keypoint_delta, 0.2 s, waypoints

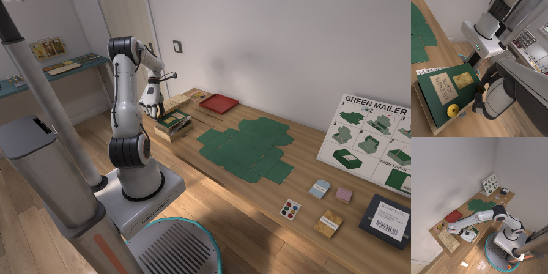R -324 660 1072, 1 100 -1, -23 0 -97, 8, tips 24 46 154, 26 86 156, 9 64 89, -15 61 79, -31 60 72. Base. Camera 749, -6 60 80, 99 10 0

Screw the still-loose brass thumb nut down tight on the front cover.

R500499500499500493498500509t501506498i501495498m500500500r500500500l501500500 B500500500
